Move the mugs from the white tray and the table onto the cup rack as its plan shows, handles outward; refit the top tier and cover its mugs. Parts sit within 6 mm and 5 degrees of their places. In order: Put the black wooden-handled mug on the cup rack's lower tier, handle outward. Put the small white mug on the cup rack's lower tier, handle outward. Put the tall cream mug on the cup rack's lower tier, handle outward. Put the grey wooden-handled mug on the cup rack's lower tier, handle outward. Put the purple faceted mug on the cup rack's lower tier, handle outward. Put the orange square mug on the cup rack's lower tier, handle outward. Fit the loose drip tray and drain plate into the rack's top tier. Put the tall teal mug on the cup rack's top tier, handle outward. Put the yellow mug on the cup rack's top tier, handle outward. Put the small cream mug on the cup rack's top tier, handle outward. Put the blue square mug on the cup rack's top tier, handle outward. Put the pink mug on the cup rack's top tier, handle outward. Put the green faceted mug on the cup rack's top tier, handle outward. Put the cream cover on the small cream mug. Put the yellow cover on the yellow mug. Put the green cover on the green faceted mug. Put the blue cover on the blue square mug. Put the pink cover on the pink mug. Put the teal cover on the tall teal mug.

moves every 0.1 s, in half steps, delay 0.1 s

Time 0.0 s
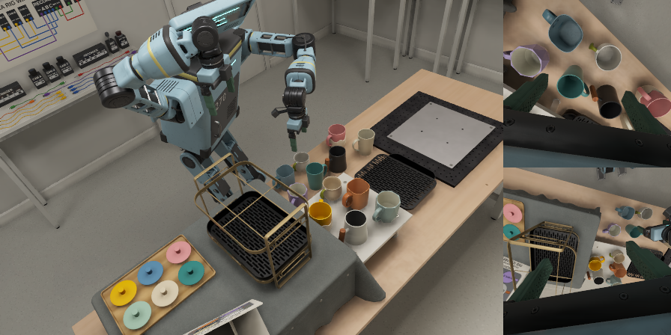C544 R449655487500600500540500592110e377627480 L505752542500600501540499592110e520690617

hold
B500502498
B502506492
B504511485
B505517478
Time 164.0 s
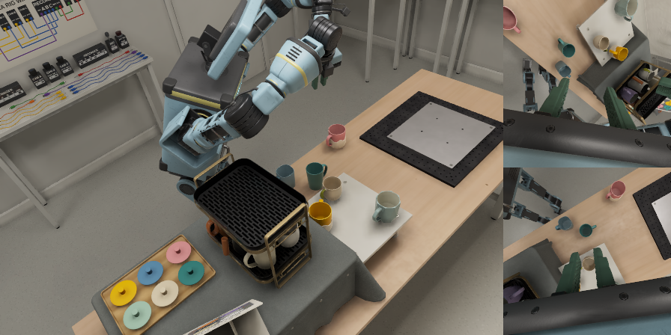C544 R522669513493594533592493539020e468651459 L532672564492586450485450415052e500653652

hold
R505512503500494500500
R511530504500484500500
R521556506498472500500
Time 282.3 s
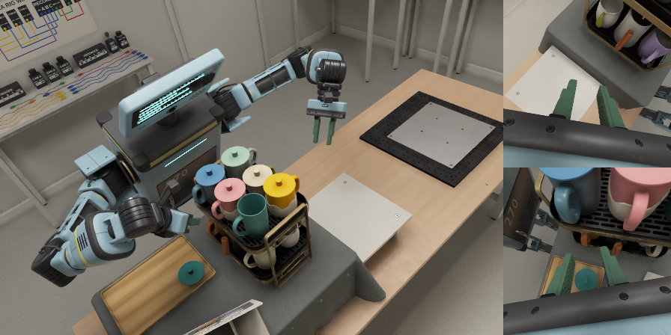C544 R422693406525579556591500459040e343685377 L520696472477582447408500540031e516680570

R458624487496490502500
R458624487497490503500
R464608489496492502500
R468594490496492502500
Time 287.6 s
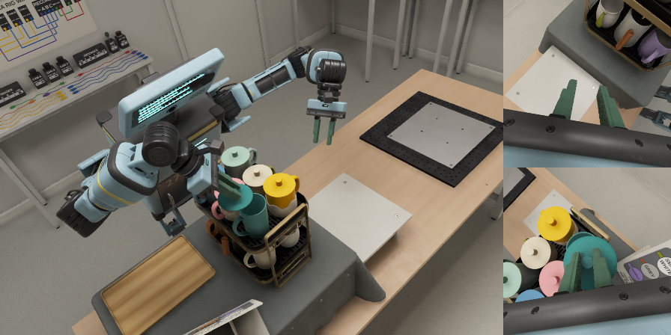C544 R466658398556583509513502401017e373657393 L520696472477582448408500540031e516680570

R527532518500488500500
R509526508
R502518504
R500510500
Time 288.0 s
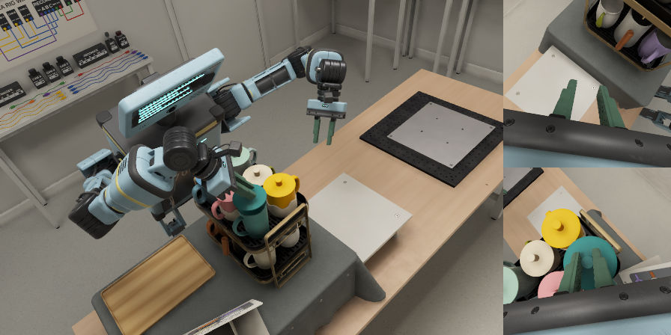C544 R470663400555583512519502402017e375659393 L520696472477582448408500540031e516680570

hold
hold
hold
R500504500499498499500
R500512500497496497500
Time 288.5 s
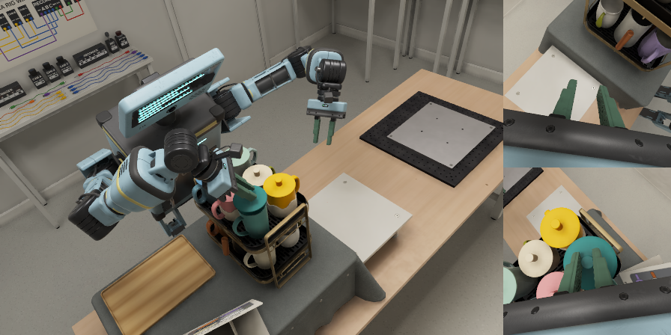C544 R470664400555583512519502402017e375660392 L520696472477582447408500540031e516680570

R500518500
R500520500499498499500
R500516500
R500510500
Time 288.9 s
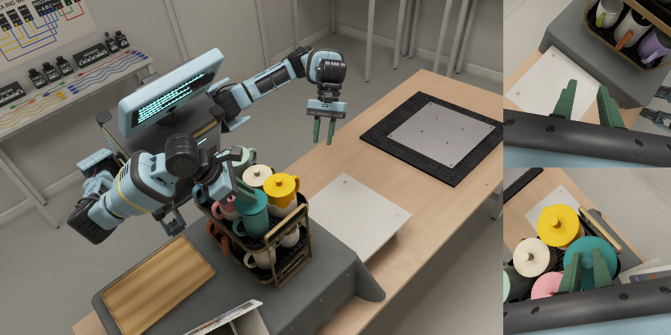C544 R470667400556582512521500402017e374662390 L520696472477582447408500540031e516680570

R500506500
R500502500
hold
hold
R500500500499500501517
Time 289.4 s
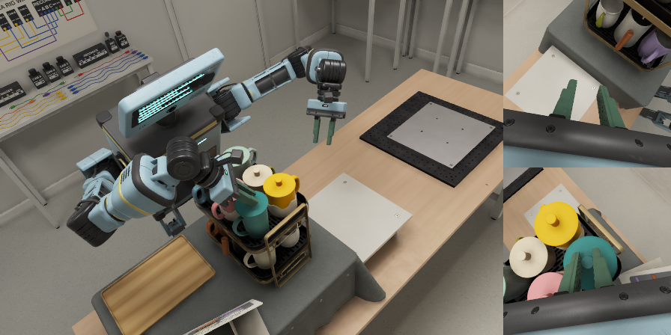C544 R470669400556582512521500402017e373663390 L520696472477582447408500540031e516680570

hold
hold
hold
hold
R499494501
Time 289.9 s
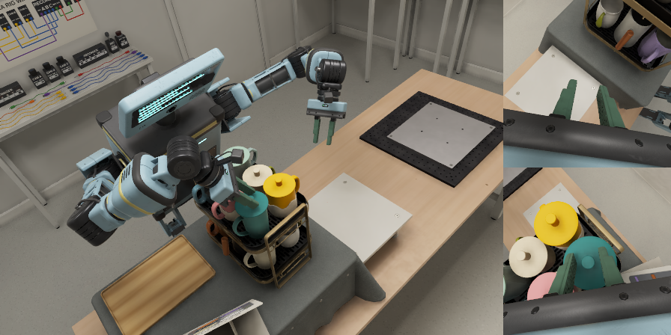C544 R470669400556582511521499402034e374663390 L520696472477582447408500540031e516680570

R497486500
R493470499
R487460494
R473458482
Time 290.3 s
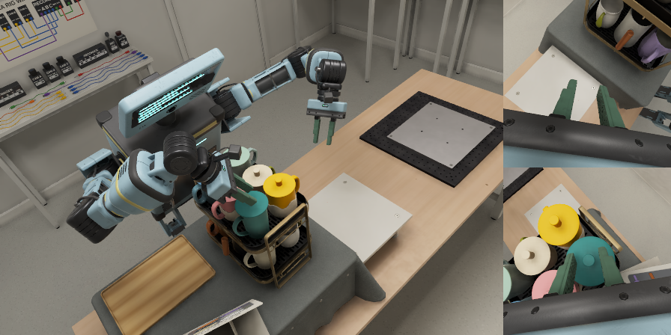C544 R469664400556582511521499402034e374661391 L520696472477582447408500540031e516680570

R460466470e473486497
R441488452e452500481
R426508436e433518470
R416524425e426528466
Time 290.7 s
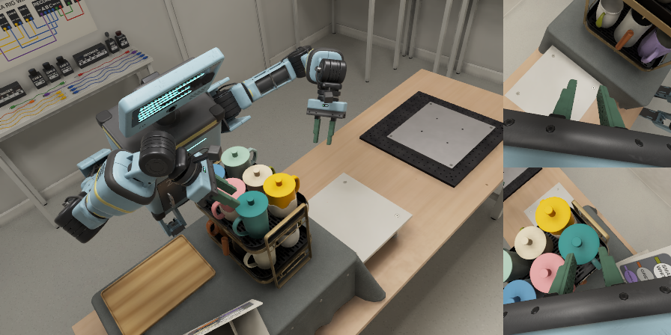C544 R458659392556582511521499402034e368659390 L520696472477582447408500540031e516679570

R413534423
R411538423501498501500
R413538423
R422534431
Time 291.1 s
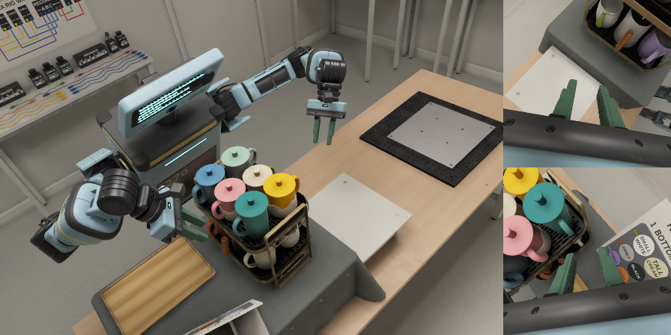C544 R439667375556582512521499402034e351666383 L520696472477582447408500540031e516680570

R436528443500500500500
R455520460
R473510476
R488506489
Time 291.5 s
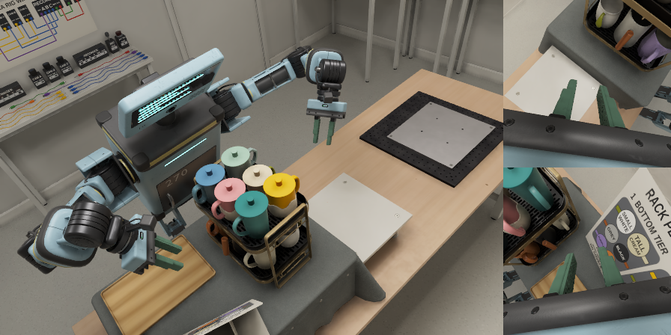C544 R427672364556582512522499402034e340673380 L519696472477582447408500540031e516680570

hold
hold
hold
hold
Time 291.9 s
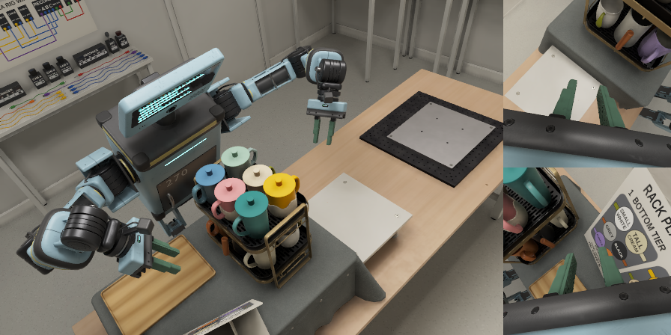C544 R426672363556582512521499402034e339673380 L520696472477582447408500540031e516680570

hold
hold
hold
hold
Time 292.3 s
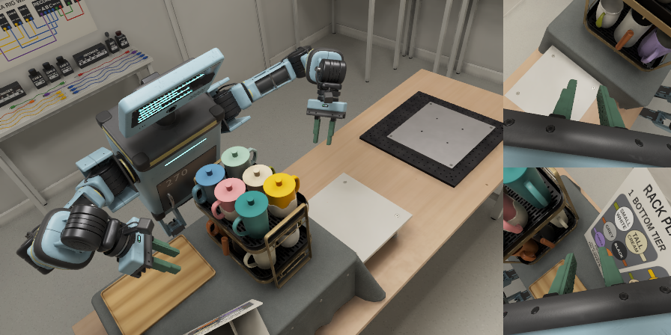C544 R426672363556582511521499402034e339673380 L520696472477582447408500540031e516680570

hold
hold
hold
hold
